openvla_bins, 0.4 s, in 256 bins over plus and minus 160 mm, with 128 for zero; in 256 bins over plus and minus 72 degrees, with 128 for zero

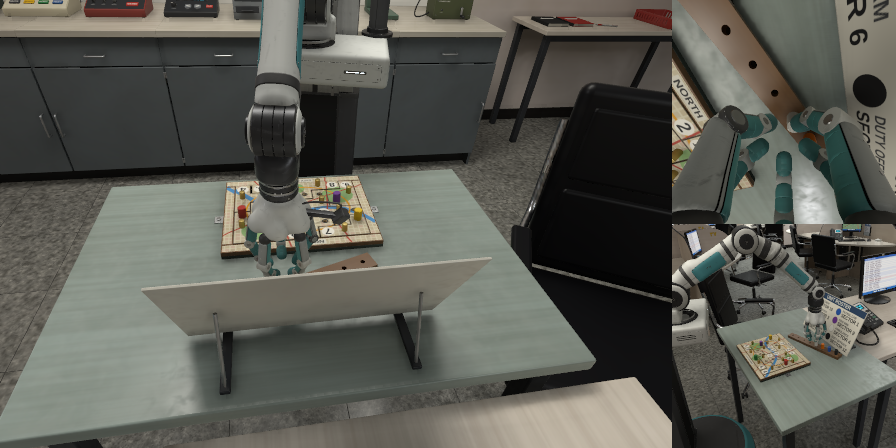R -94 68 716, -4 78 62, -88 26 -39, 34, tips 0 -25 147, 23 -8 146, 14 20 146, -15 20 146, -24 -8 146. Base. Camera 568, 4 -79 -62

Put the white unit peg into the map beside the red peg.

128 137 124 128 128 127 54 128 128 128 128 128 128 128 128 128 128 128 128 128 128 128 128 128 128
